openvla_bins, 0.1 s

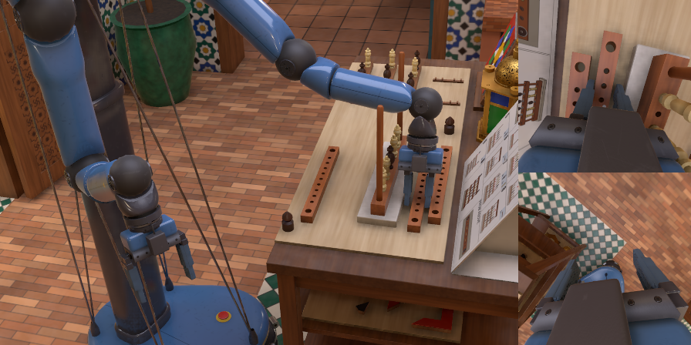R -178 210 1377, 24 92 32, -84 36 -41, 94. L 364 64 1667, -2 97 25, -95 -9 29, 35. Base. Camera 1890, -8 -83 -55

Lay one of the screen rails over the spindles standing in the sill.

128 128 128 128 128 128 255 128 129 128 128 128 128 95 128 128 128
